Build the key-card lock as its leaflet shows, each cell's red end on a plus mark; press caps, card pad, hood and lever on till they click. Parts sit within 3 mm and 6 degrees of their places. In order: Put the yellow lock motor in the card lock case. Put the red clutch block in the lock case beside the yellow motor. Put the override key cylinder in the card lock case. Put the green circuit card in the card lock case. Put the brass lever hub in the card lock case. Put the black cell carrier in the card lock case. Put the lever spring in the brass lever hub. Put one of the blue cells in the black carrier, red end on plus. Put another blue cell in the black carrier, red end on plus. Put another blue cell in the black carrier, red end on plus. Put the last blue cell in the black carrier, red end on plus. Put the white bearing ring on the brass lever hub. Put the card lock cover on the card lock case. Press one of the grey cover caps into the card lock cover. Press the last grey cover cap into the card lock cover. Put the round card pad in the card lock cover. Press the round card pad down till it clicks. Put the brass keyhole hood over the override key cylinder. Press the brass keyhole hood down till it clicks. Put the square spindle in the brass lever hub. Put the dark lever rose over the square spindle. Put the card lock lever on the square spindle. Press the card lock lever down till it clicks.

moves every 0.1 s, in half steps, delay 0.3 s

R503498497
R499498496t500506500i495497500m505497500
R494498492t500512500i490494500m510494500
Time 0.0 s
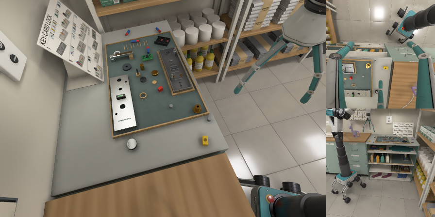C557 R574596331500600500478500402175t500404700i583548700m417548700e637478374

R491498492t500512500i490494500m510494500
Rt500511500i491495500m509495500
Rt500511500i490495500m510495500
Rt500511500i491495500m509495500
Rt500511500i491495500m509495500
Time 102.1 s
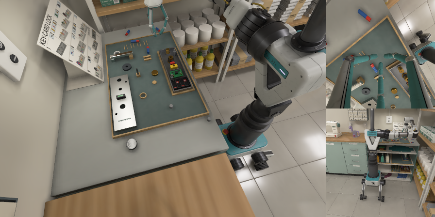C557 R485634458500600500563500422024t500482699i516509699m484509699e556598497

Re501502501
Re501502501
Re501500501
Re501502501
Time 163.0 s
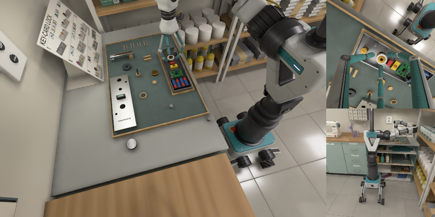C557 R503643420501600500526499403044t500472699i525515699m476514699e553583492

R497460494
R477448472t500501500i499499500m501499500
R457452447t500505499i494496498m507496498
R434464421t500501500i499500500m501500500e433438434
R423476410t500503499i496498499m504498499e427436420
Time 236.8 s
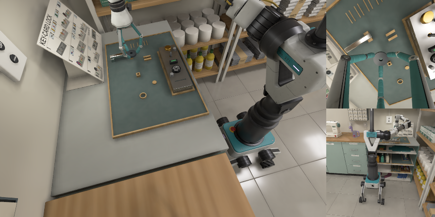C557 R456629413500600500570500429043t500473699i524514699m475515699e527572466

R622496513
R622502513
R615510512
R605516510499498496500e548536545
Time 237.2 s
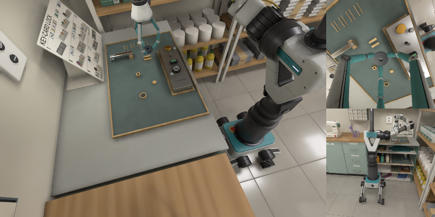C557 R479626416499600500570501429043t500473699i524515699m475515699e537573478

R579522508e543526536
R554522505i491493497m511495497e528520522
R527518501
hold
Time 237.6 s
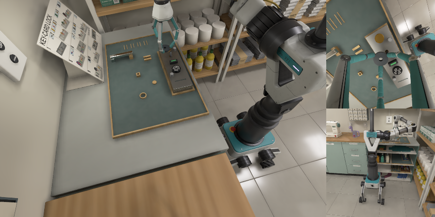C557 R499628419500600500571500429043t500473699i524515699m475514699e547580488

R504500499
hold
hold
R501504499
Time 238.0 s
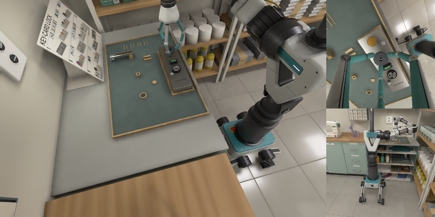C557 R503631419501600499571499429043t500473699i524514699m475515699e551582490

R503508497500500503500
hold
R504502499
hold
hold
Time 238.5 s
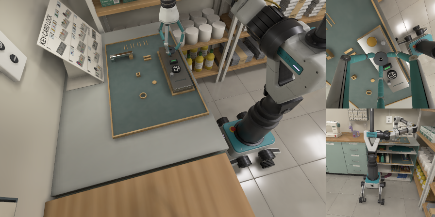C557 R503632419501600499571499429043t500473699i524514699m475515699e551582491

R501510499t500507498i489494497m511493497
R503522497
R503530497
R503526497t500505499i492496498m508495498
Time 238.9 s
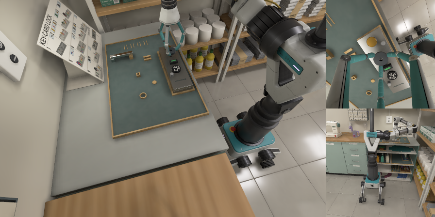C557 R503633419500600499571500429043t500473699i524514699m475515699e551583491

R501516499t500502500i497499500m503499500
Rt500499500i501500500m500501500
Rt500499500i501500500m499501500
Rt500498500i502501500m499501500
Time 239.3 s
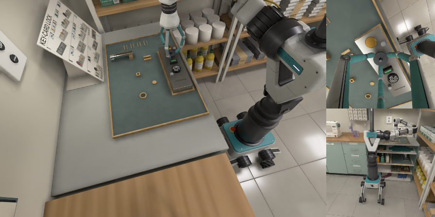C557 R503638419500600499571500429044t500473699i524514699m475514699e551584491

R504498499t500498500i502501500m498501500
Rt500498500
Rt500497500i502501500
Rm499500500
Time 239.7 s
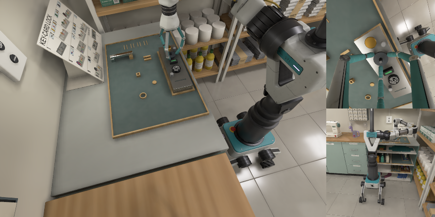C557 R503639419500600499571500429048t500471699i526515699m473516700e552585492

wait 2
R501480499t500502500i498498500m503498500
R497460500t500504500i496497500m504497500
R476442502501506501500t500504500m504497500
R451436505501512501500t500504500i496498500m503498500
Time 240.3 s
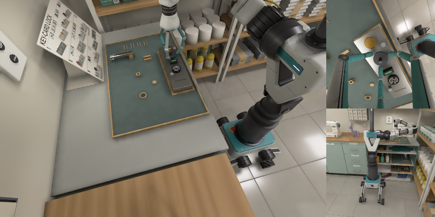C557 R504639419500600499571500429053t500467699i528517699m472517700e552585492

R421444506500518500500i496498499m505498499
R403460511500522500500t500507498i491495497m510495497e462468465
R390478512500526500500t500501500i499500500m501499500e456470459
R383488514501526501500t500499501i503502501m496502501e454470455
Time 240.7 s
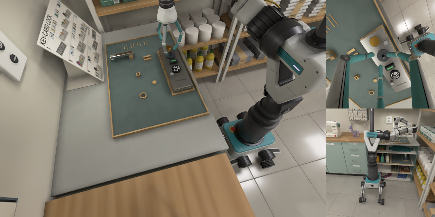C557 R499631420499600500568500427043t500472699i524514699m476513700e549582490

R380494514501526501500
R379496515501528501500i502501501
R380498514501528501500
R380500514501528504500
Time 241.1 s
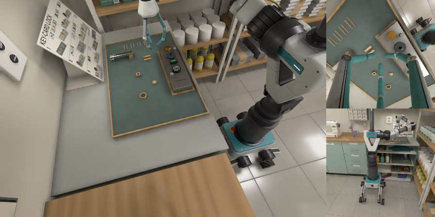C557 R480625422501600499557499418036t500475699i521512699m480512699e542575482

R384508512501526504500
R388518514501524504500
R401536512503522503500
R415548509503520503500
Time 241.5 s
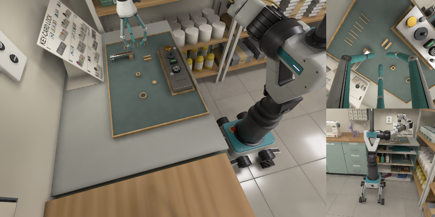C557 R458626425501600499542499409040t500474700i523513700m477513699e531572471

R445552505
R470546502500508503500
R493528501
R500512500
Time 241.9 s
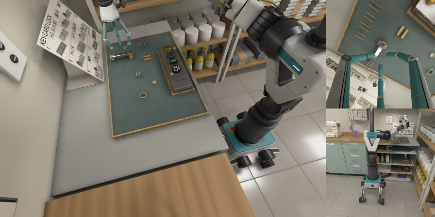C557 R439631427501600500529500404040t500474700i523513700m477513699e521573458

hold
hold
hold
R504510499
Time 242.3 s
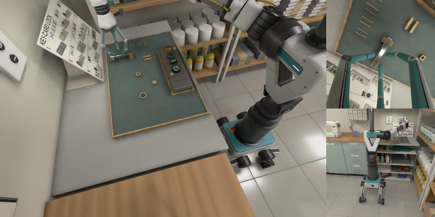C557 R435638428501600500525500403040t500474700i523513700m477513699e519576457

R506524497e499510501
R504530499
R503524497
R503514497
hold
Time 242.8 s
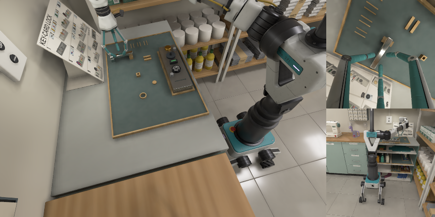C557 R435640427500600500525500403040t500474700i523513700m477513699e519577457

hold
Rt500503500i497498500m502499500
Rt500505500i495497500m504498500
Rt500505500
